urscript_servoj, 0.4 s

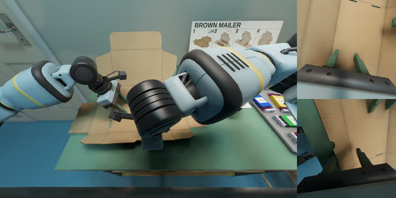R joints 134 14 -92 126 86 -89 21, 362 -5 49, 21 1 -98, 98 4 21, 60. L joints 108 43 -73 110 92 -76 -26, 496 106 18, 0 -43 -90, -100 -1 0, 48. Torso joints 291. Base. Head 0 50. Camera 225 0 388, 65 0 -76, 0 -100 0
servoj([2.3341, 0.2364, -1.6127, 2.2071, 1.5031, -1.5492, 0.3583]) # right
rq_move(116) # right
servoj([1.8859, 0.7490, -1.2735, 1.9174, 1.5996, -1.3303, -0.4470]) # left
rq_move(144) # left
set_torso([0.291])
set_base([0.000, 0.000, 0.0000])
set_head([0.0014, 0.8676])

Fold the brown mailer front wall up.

servoj([2.3088, 0.2706, -1.5622, 1.9172, 1.7026, -1.5656, 0.0375]) # right
rq_move(119) # right
servoj([1.8767, 0.7466, -1.2807, 1.9129, 1.5969, -1.3280, -0.4515]) # left
rq_move(143) # left
set_torso([0.292])
set_base([0.000, 0.000, 0.0004])
